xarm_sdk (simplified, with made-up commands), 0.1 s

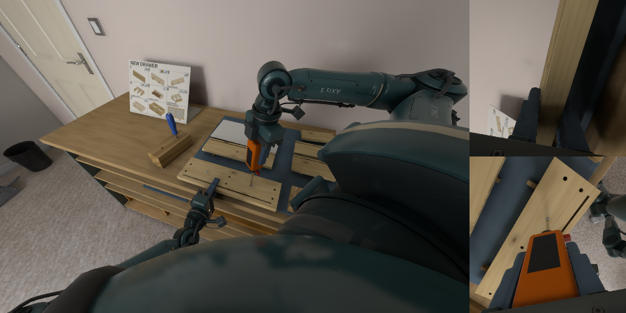R 302 -315 213, 2 5 -100, -97 25 -1, 42. L 401 -221 44, 49 -87 0, 0 0 -100, 18. Base. Head -40 46. Camera 91 -52 548, 53 -45 -72, -64 -77 0
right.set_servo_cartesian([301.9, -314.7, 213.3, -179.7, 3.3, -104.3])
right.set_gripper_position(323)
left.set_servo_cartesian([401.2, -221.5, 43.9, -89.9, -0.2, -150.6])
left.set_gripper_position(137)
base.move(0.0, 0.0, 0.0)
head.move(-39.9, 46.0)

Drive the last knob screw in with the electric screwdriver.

right.set_servo_cartesian([310.7, -310.3, 231.3, -179.5, 3.4, -104.3])
right.set_gripper_position(246)
left.set_servo_cartesian([401.9, -221.3, 42.9, -90.0, -0.5, -150.4])
left.set_gripper_position(4)
base.move(0.2, -0.2, 0.0)
